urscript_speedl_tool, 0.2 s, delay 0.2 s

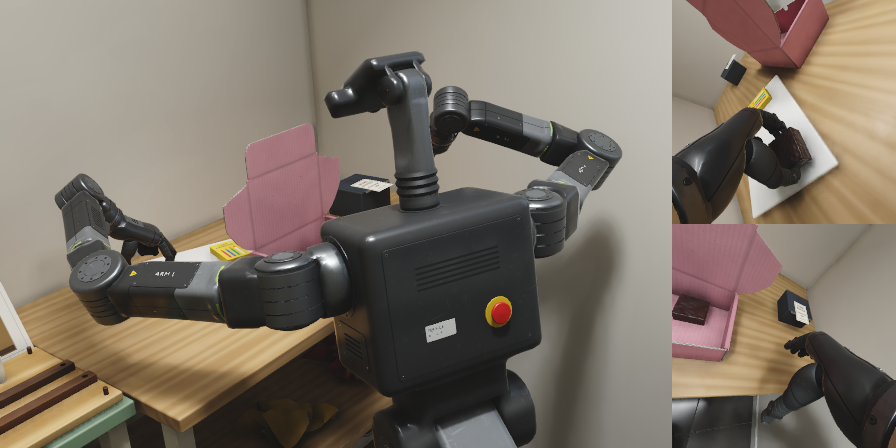R 137 557 1563, 0 100 0, -43 0 90, 96, tips 15 -12 123, 21 106 124, 4 106 125, -13 107 122, -28 104 102. L -438 657 1460, -5 99 12, -91 0 -42, 54, tips 15 -11 125, 24 -80 126, 6 -80 125, -10 -41 61, -22 -39 55. Base. Camera 701, -3 37 93, 100 8 0

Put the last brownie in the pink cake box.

speedl(in_tool([-0.002, 0.002, 0.001, 0.00, 0.00, 0.00]), a=5) # right
rq_move(0) # right
set_thumb([0.000, 0.000, 0.000]) # right
set_index([0.000, 0.000, 0.000]) # right
set_middle([0.000, 0.000, 0.000]) # right
set_ring([0.000, 0.000, 0.000]) # right
set_little([0.000, 0.000, 0.000]) # right
speedl(in_tool([0.186, -0.024, -0.094, -0.02, 0.00, -0.17]), a=5) # left
rq_move(154) # left
set_thumb([0.004, -0.009, -0.004]) # left
set_index([-0.004, 0.006, -0.005]) # left
set_middle([0.000, 0.005, -0.004]) # left
set_ring([0.001, -0.007, -0.007]) # left
set_little([0.003, -0.005, -0.005]) # left
set_base([0.000, 0.000, 0.00])
